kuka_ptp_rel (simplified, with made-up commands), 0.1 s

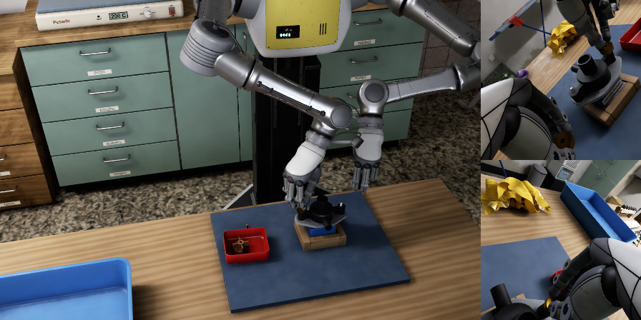R joints 89 32 -99 90 -115 89 -46, 608 -97 144, 0 0 -100, 59 -81 0, 6, tips 17 41 134, 26 62 135, 8 65 138, -11 43 71. L joints 58 47 -87 127 20 -74 88, 539 69 125, 0 0 -100, -96 28 0, 17, tips 16 -33 134, 26 -66 135, 7 -66 135, -11 -47 60. Torso joints 740. Base. Camera 1642 -366 1061, -80 9 -59, 13 99 -3

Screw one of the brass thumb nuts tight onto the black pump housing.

R: PTP_REL {A1 0.64, A2 2.76, A3 -1.51, A4 4.00, A5 -4.71, A6 -6.80, A7 -7.80}
R: GRIP(7.1)
R: SET_middle({middle_x -0.9, middle_y -1.9, middle_z -1.7})
L: PTP_REL {A1 -0.01, A2 0.02, A3 0.01, A4 -0.06, A5 0.02, A6 0.09, A7 -0.03}
L: GRIP(2.3)
